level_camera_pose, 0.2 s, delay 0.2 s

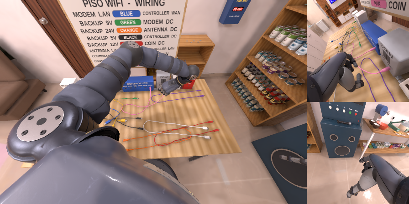R 572 461 30, 16 94 30, 88 0 -47, 72, tips 15 -12 123, 15 106 124, 6 43 74, -10 40 66, -21 39 60. L 86 525 460, -2 99 17, 99 0 14, 12, tips 17 -28 107, 17 -66 108, 6 -43 74, -10 -40 66, -21 -39 59. Base. Head 33 54. Camera 623, 0 81 58, 100 0 0
R643615257516594530588500453072t500500500i500500500m500500500r500500500l500500500 L522631365498599517599500514012t500500500i500500500m500500500r500500500l500500500 B500500500 E500500

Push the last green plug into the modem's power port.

R643615258516594530588500453072 B500500536
